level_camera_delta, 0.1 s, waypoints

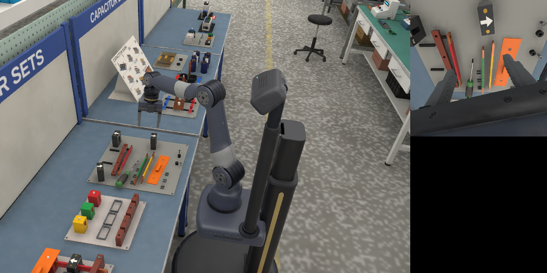R -197 970 1429, -8 98 -18, 99 10 11, 78. Base. Camera 1945, 5 58 81, 100 -8 0

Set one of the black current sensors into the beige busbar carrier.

R488507507505491500500 B501500500
